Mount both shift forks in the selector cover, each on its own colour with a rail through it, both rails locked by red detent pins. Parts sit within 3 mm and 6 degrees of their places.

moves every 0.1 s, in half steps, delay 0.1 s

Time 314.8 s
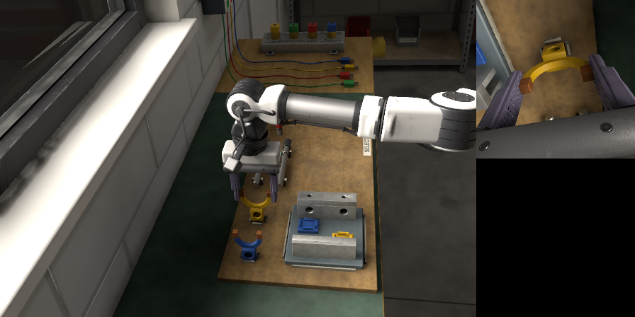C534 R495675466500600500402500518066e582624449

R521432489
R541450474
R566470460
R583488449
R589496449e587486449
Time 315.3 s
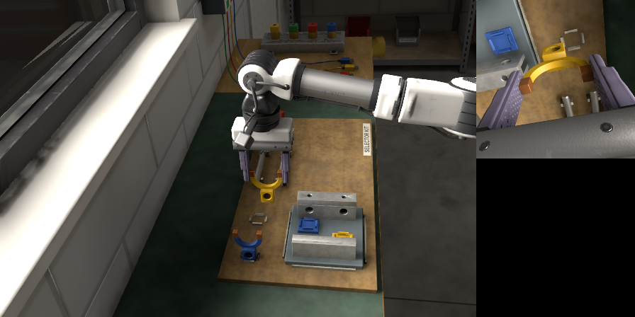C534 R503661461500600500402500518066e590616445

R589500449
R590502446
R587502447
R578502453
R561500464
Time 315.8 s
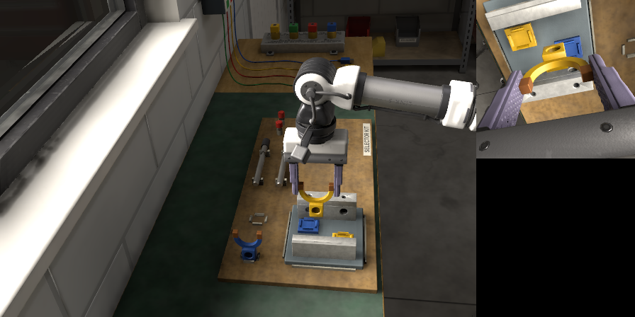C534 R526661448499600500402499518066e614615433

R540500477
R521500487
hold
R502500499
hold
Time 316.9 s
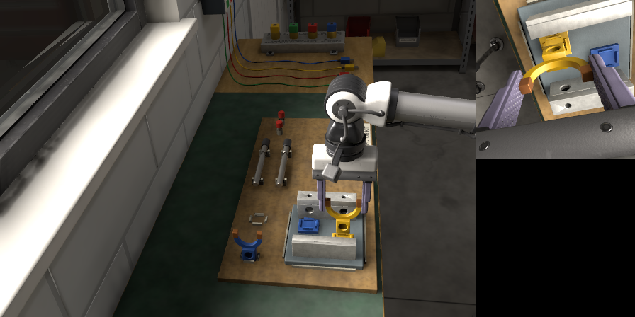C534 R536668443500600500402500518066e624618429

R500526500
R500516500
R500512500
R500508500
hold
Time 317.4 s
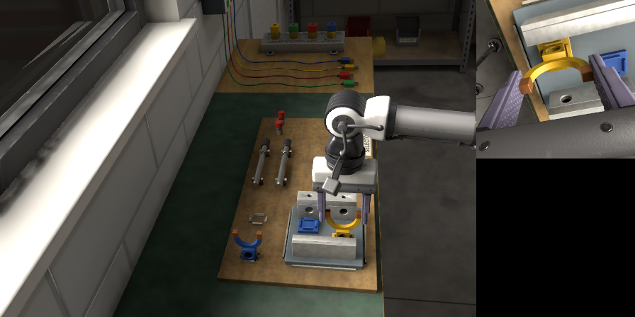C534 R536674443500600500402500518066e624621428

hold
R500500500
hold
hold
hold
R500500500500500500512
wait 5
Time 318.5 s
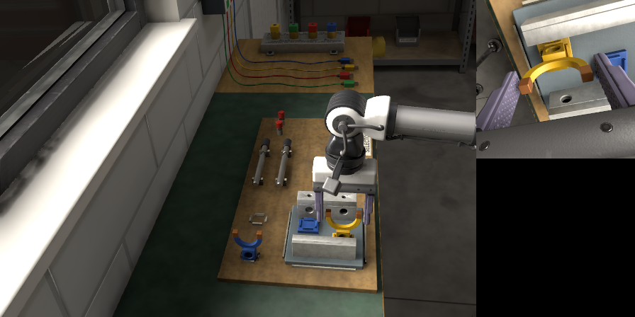C534 R536674443500600500402500518078e624621428

R500496500
R500486500
R498472501
R491456499
R474452500
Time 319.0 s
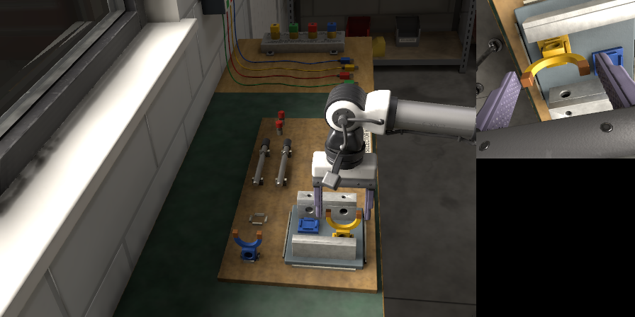C534 R536668443500600500402500518078e623619429

R446466496
R420486496
R400498493
R391502492500498500500
R389508491
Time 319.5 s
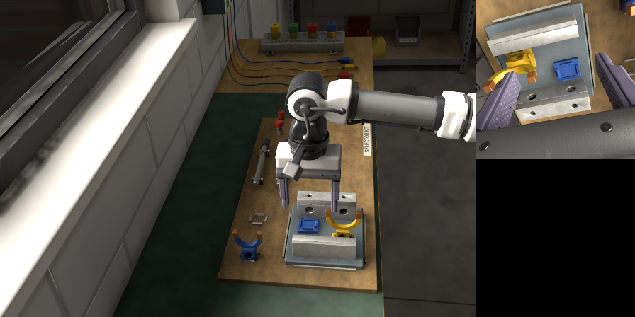C534 R518664441500600501402500518078e608617434

R391516492
R400522493
R416524495
R442522496
R466516496
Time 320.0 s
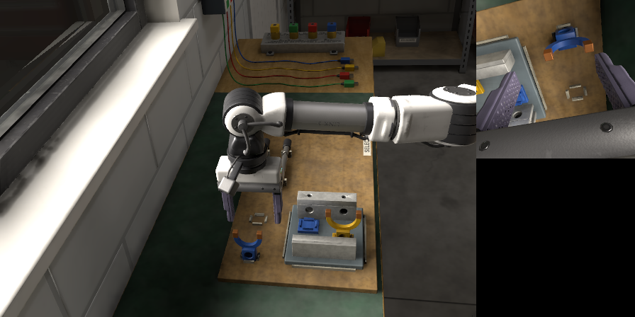C534 R493668440501600501401500517078e582622449

hold
R497502497500500500500
hold
hold
R501512502500502500491
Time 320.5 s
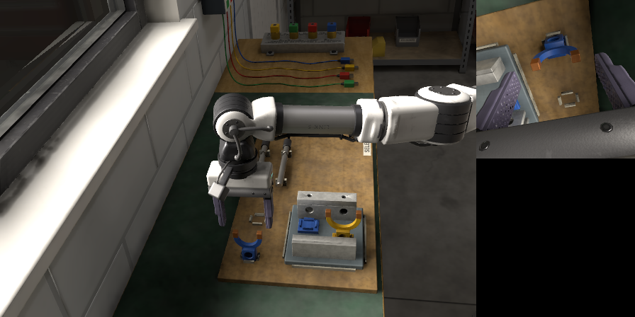C534 R490670439501600501401500517078e577624453

R501522502
R500536500
R499542498
R500540500
R500530500
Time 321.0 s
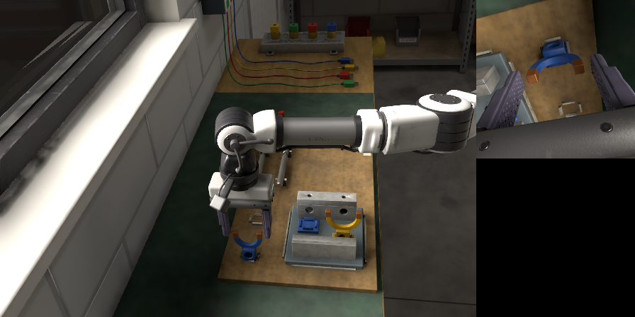C534 R490677439501600501402500518069e578627451

R500516500
R500504500498500501500
hold
hold
R500500500500500500460
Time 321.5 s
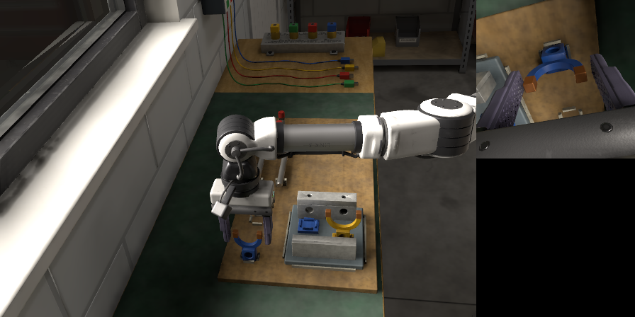C534 R490680439500600500402500518069e578629450

R500500500500500500460
R500500500500500500460
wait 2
R500500500500500500460
R500498500500500500490
R500490500500500500490
R500476500500500500490
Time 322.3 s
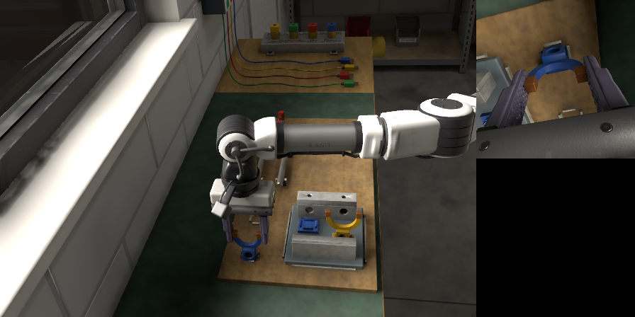C534 R490680439500600500402500518056e578629450

R500452500
R503434501
R512432508
R528440515
R551458525
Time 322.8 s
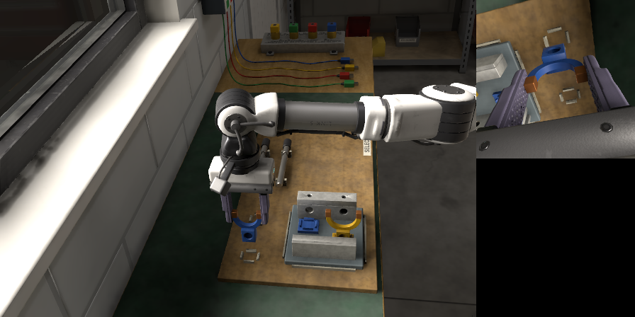C534 R492667440500600500402500518056e579623452

R572476533
R586490541
R589500544
R582504542
R571502536
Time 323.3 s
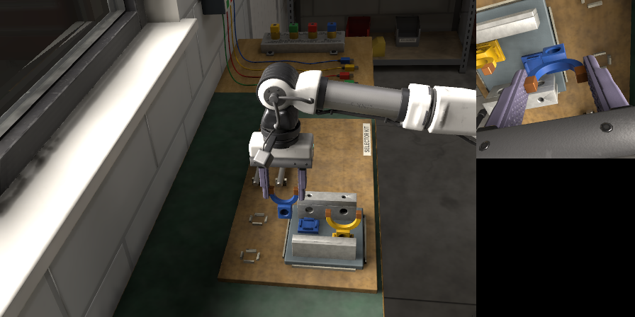C534 R511662450500600500402500518056e597617440

R550502527502498499500
R530500516
R514500507
hold
hold
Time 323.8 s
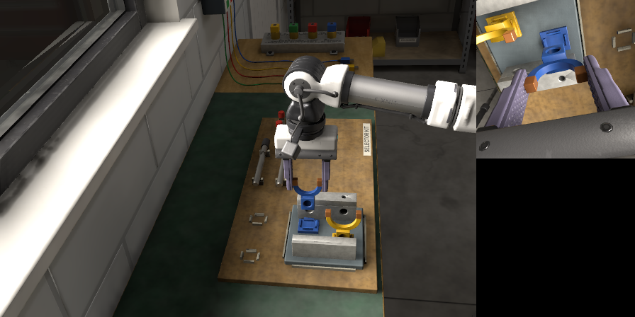C534 R521663455500600500401500517056e607616435

hold
R500508500
R500520500
R498534501
R498542501
R500540500
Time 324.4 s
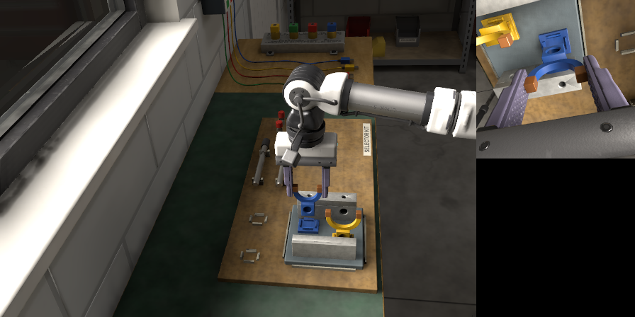C534 R520668455500600500401500517056e607618434

R499530498
R499520498
R500514500
R500512500
R500510500
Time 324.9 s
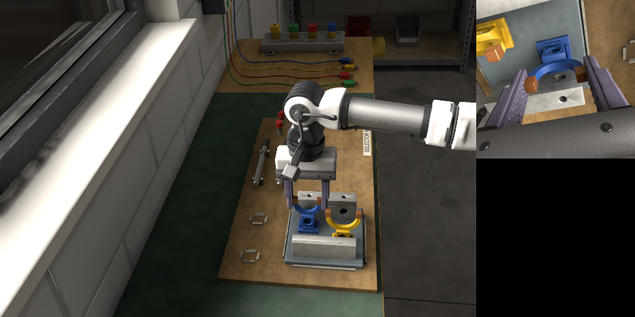C534 R520674455500600501401500517056e607621433

hold
hold
R500500500
hold
hold
hold
R500500500500500500512
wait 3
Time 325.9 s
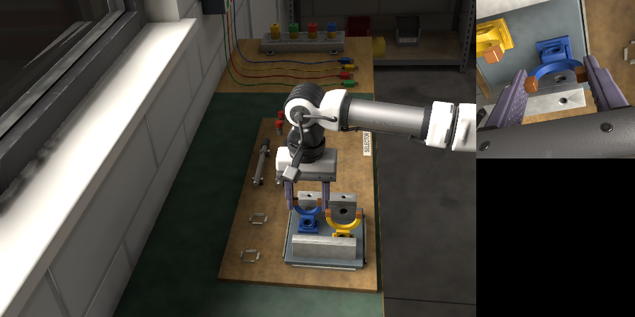C534 R520675455500600500401500517059e607622433

hold
hold
R500496500
R500488500
R499474503
R499458507
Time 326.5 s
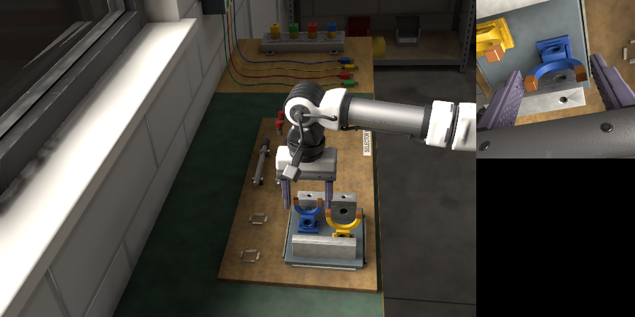C534 R520674455500600500401500517068e607621433

R499456520
R498472542
R495492567
R493506589
R492512603
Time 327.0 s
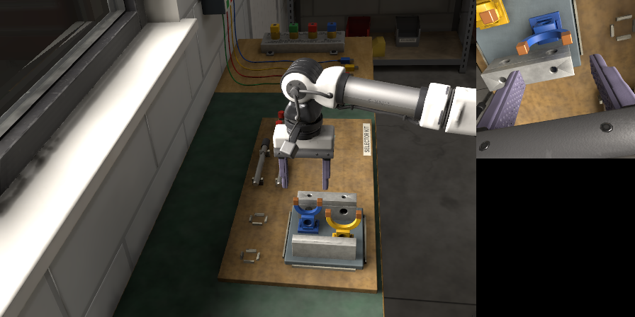C534 R520666463500600500401500517068e604617436

R492514607
R492514607
R493514604
R493514604
R494514606
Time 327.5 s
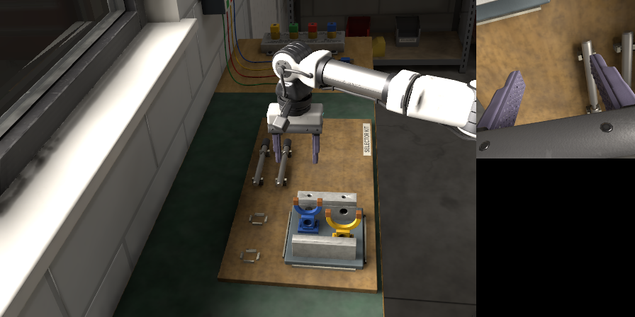C534 R517670491500600500401500517068e592616443

R494518606
R493522604
R491528601
R493532589
R494530571
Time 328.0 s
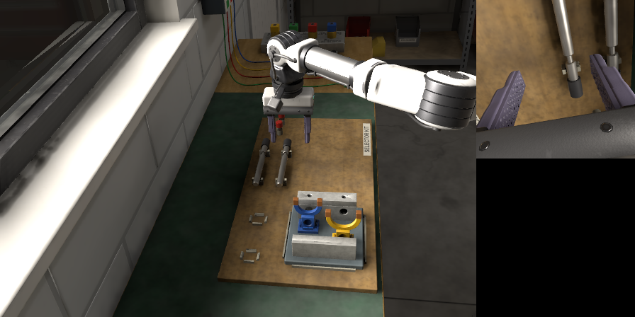C534 R515675518501600500401501517068e578617455

R496524549
R499516529
hold
hold
hold
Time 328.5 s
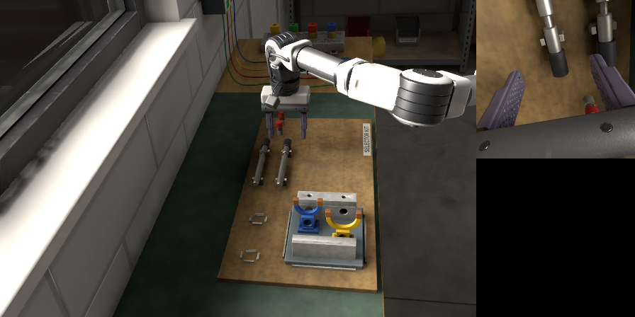C534 R515681530501600500401501517068e571619462

hold
R498510501501502502468
R496520502
R496534500
R496540500
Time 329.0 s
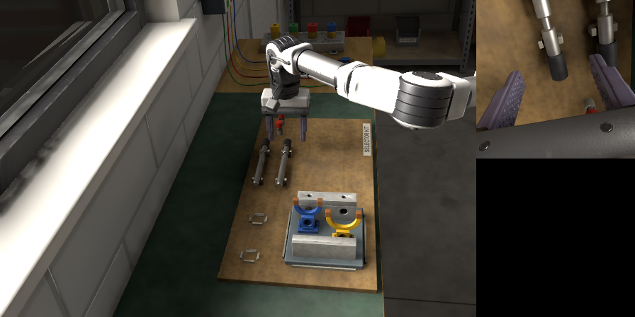C534 R514683530500600500402500518068e571620461

R498536501
R500526500
R500514500
hold
hold
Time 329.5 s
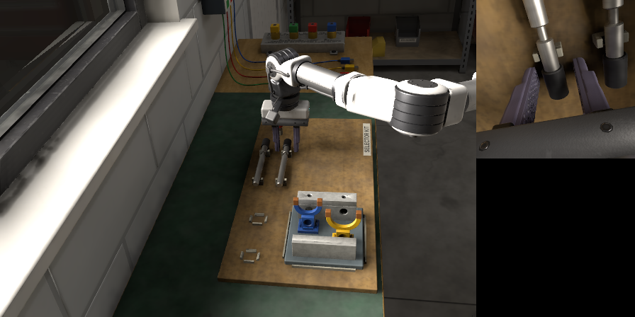C534 R514690530500600500402500518036e570624461

hold
R500500500502500499464
hold
hold
hold
hold
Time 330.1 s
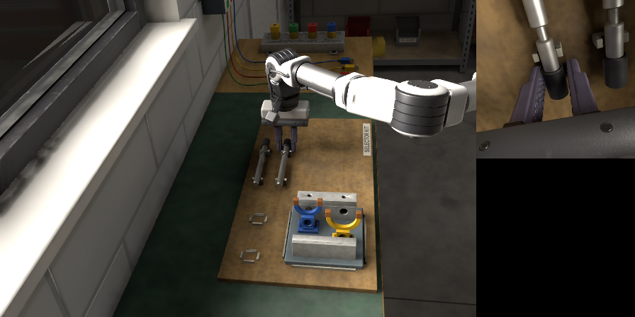C534 R514690530500600501402500518020e570624461

hold
R500494500
R500484500
R501472497
R507464495498500501500
R523468488
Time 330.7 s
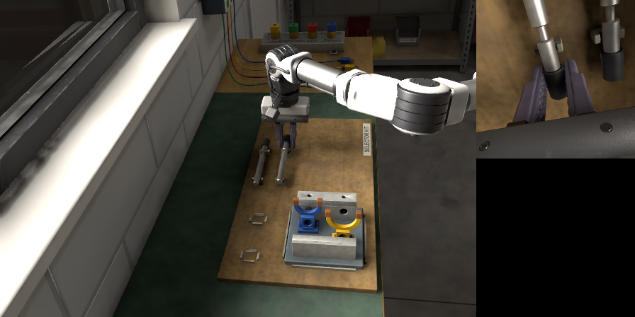C534 R514687530500600502402500518019e571623461

R547482479
R571496467
R584502457
R591504454497500499500
R595504453
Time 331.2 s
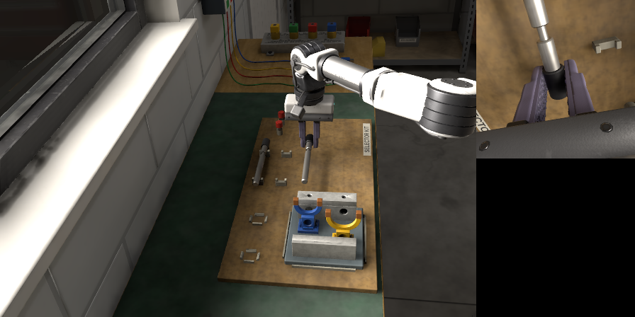C534 R530684522499600501402499518019e581619451

R584506451
R566506445
R542508450
R518506460
R503504475
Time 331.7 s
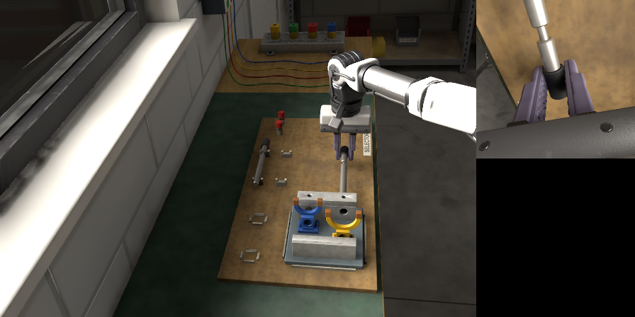C534 R547686510500600501402500518019e599619438

hold
hold
hold
R499498498
R498496494498502501500
R497494493
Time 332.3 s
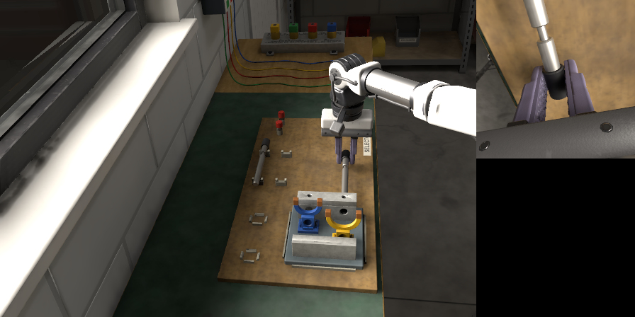C534 R547686508500600501402500518019e601619436

R498496490
R498498490
R498498490
R498498490
hold
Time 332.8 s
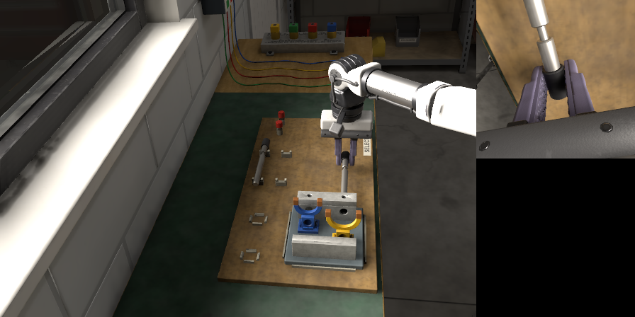C534 R547686505500600501402500518019e602619436

hold
hold
R497498488
R495498472
R493498455
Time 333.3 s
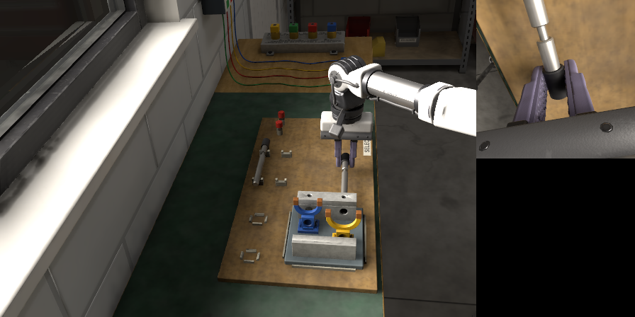C534 R546686503500600500402500518019e603619435

R491498445
R488500440
R488500440
R488498440497500499500
R488498440
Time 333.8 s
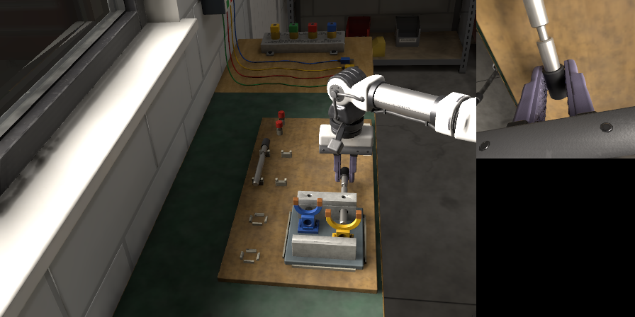C534 R544686488500600500402500518019e611621431

R490498444
R491498452
R493498462
R495498472
R495498478
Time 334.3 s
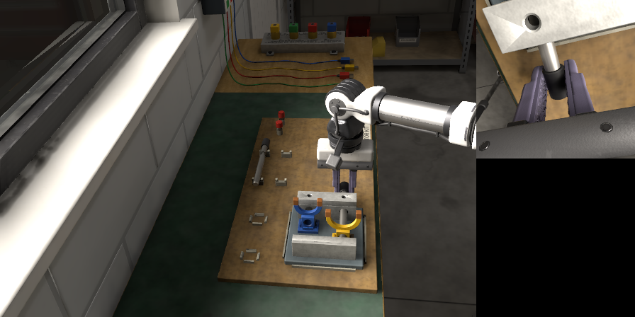C534 R542686476500600500402500518019e617623429

R494498481
hold
R498498496
hold
hold
R500498500
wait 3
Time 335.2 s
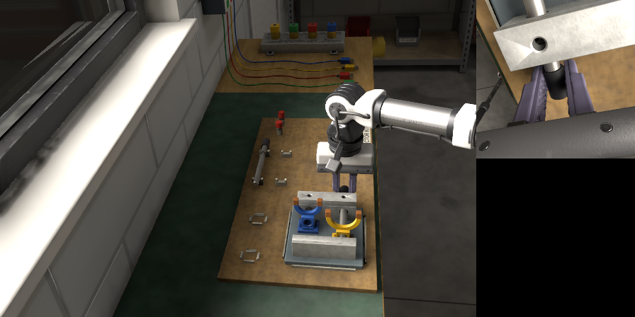C534 R541686473500600500402500518019e618623429

R500498500
hold
hold
hold
R500500500500500500517
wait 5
R501498502
R500492506
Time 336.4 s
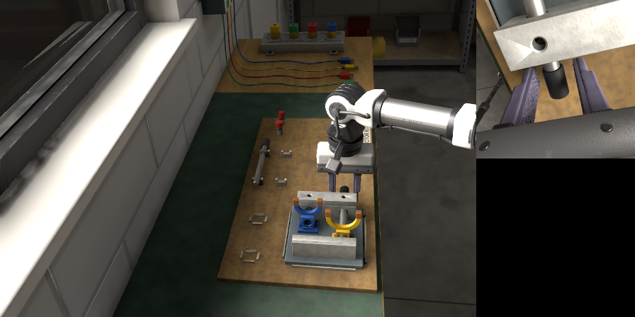C534 R541686473500600500402500518036e618623429

R500482515
R500468532
R495462552
R475470566
R455486575
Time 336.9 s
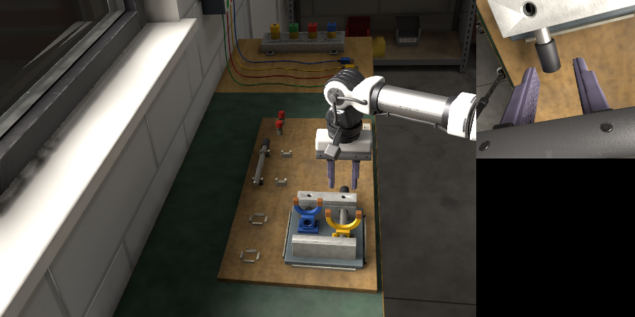C534 R541680480500600500402500518036e615619431

R442496580
R436498582
R434500583
R435500585501500502500
R437500584
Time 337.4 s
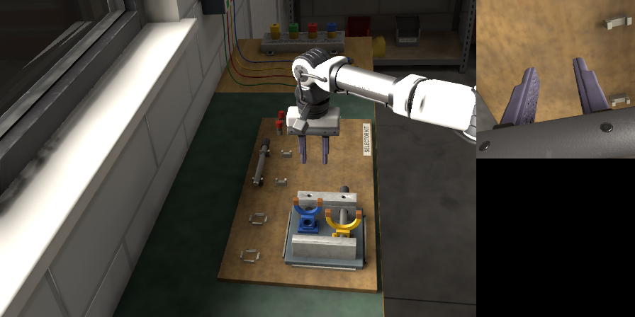C534 R526678500501600500402501518036e593617442

R436500582501498502500
R434502583
R436506582
R442508575
R452510563
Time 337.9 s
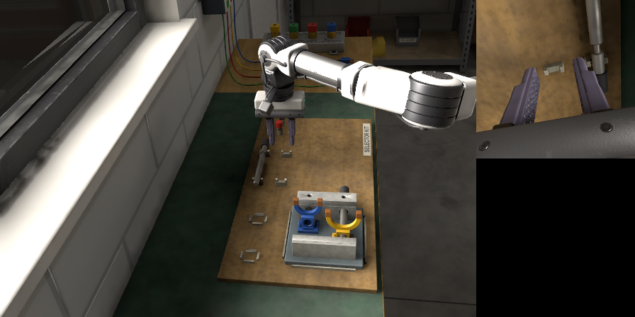C534 R509679522501600500401501517036e573619460

R466508544
R478506526
R489502511
hold
R500500500
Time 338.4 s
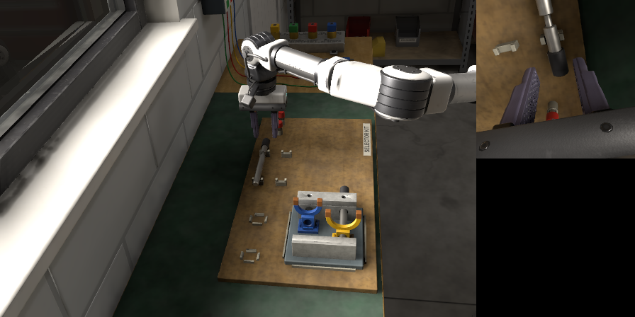C534 R501680532500600500402500517036e565621471

hold
R500502500502500499500
R499512498
R497522499
R497534499
R497540499
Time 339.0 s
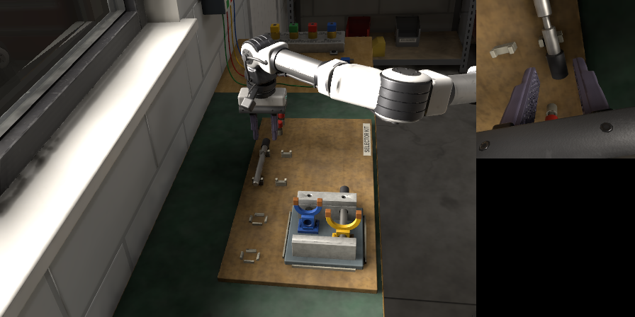C534 R501683532500600501401500517036e565622470

R500536500
R500526500
R500514500
hold
hold
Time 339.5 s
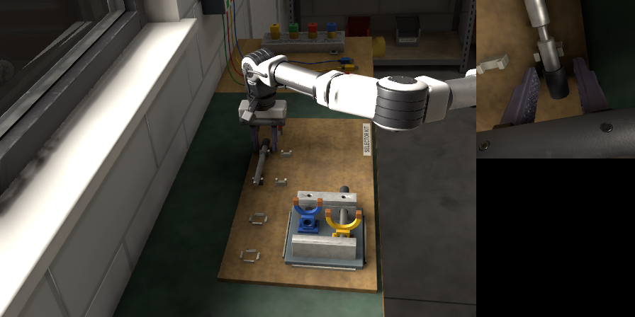C534 R500691532501600501402500517036e564626470

R500498500501500502464
hold
hold
hold
hold
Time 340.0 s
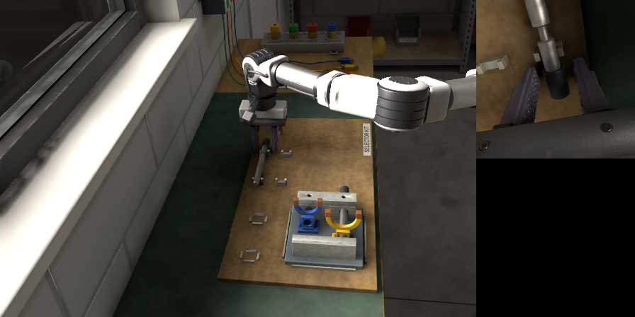C534 R500690532500600501402500517032e564626469

hold
hold
R500494500
R500484500
R502472499
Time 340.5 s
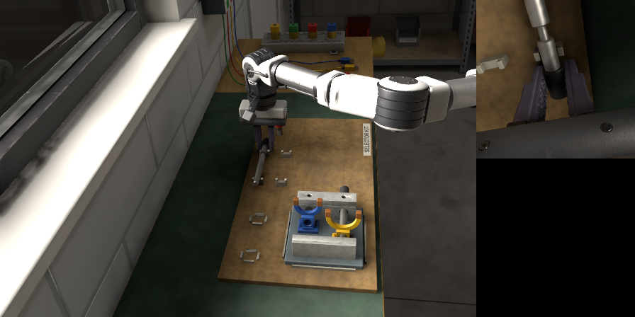C534 R500690532500600501402500517019e564626470

R505466496
R521470487
R543482478
R564494467
R578502459
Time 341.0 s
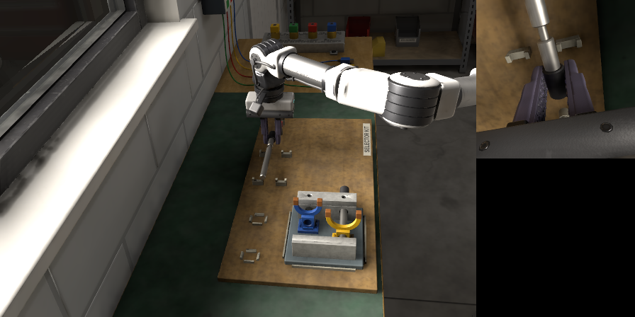C534 R507684529499600501401499517019e568622466

R585504455
R587504454497500499500
R575506450
R555508445
R532508450
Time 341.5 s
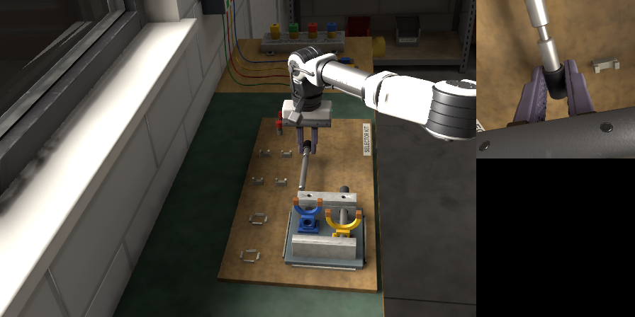C534 R527685517499600501401499517019e582619449

R514506464
R502502480
hold
hold
hold
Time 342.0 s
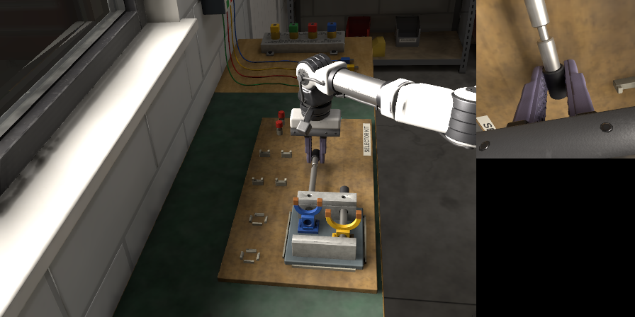C534 R530686511500600501401500517019e589620444

hold
R500498496
R499498492
R497498488
R497498488
R498498490
R499498492
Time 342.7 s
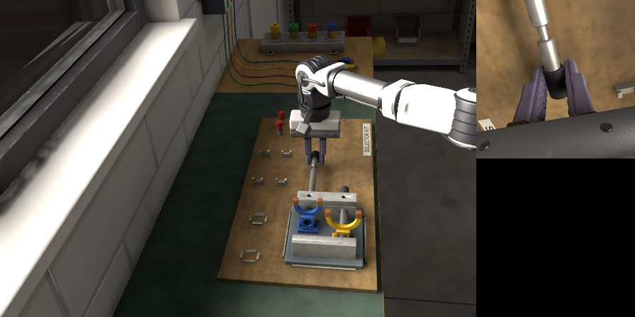C534 R530686509500600501401500517019e590620443

R500498494
hold
hold
R501500497
R498500486
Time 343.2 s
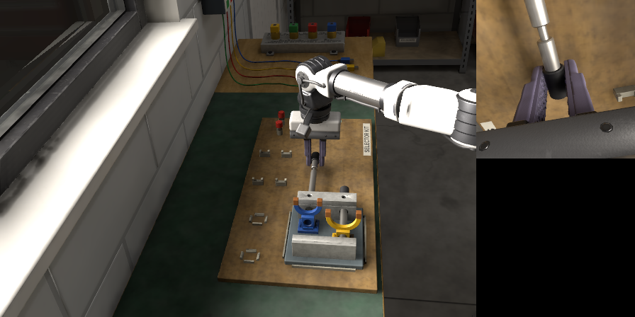C534 R529686507500600501401500517019e591620442

R495498472
R491498456
R491498445
R490498439
R488498440
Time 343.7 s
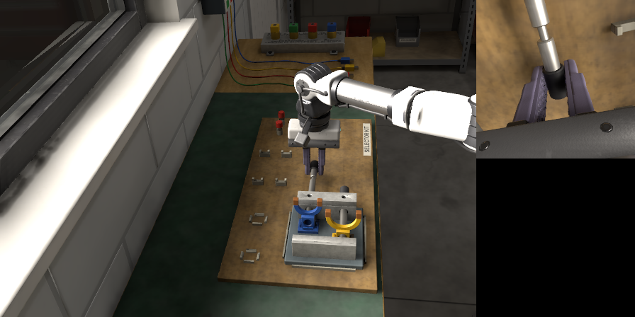C534 R528686497500600501402500517019e595621439

R488500440
R488500440497500499500
R490498444
R491498452
R493500462
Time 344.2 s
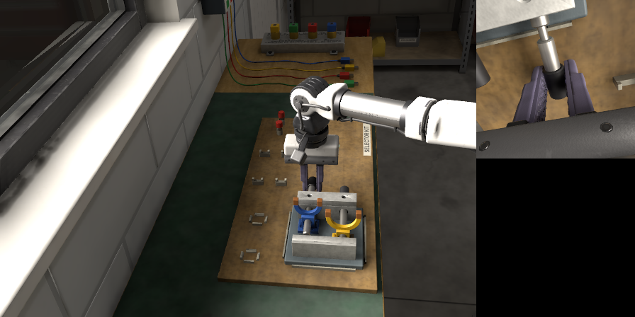C534 R525686482500600501402500517019e601622436

R495500472
R495498478
R497498482
R497500486
hold
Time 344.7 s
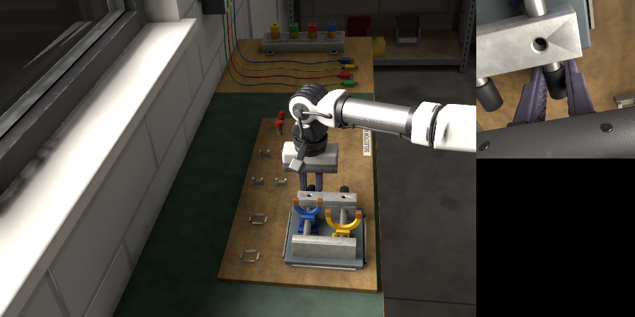C534 R524686476500600501402500517019e603623434

hold
R500498500
hold
hold
hold
R500498500
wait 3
R500500500500500500516
hold
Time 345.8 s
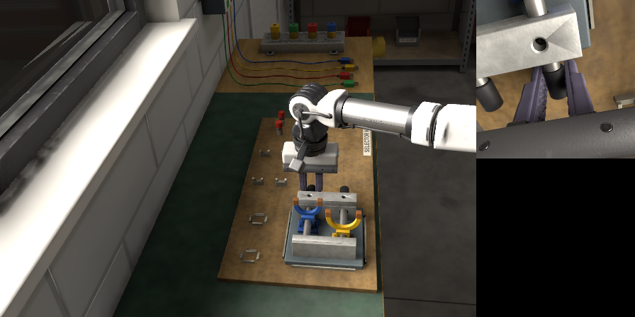C534 R524686476500600501402500517019e603623434

hold
hold
hold
hold
R501498502
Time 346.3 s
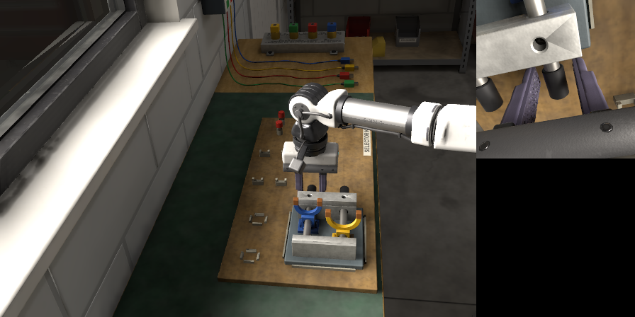C534 R524686476500600501402500517035e603623434

R502492506
R502482514
R502468536
R501460560
R495468584
